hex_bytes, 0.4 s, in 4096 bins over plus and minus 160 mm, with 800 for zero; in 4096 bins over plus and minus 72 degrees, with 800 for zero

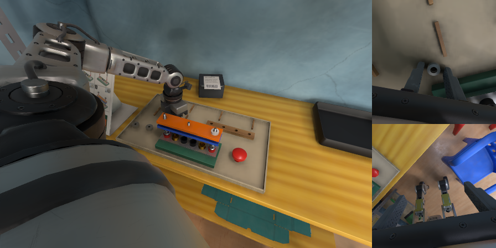R 337 177 57, 0 100 0, 60 0 -80, 110. L -45 484 498, 0 100 0, 60 0 -80, 37. Base. Head 53 45. Camera 508, 0 70 71, 100 0 0

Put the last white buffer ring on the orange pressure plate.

800800800800800800000803803817800800800DE8800800800800800
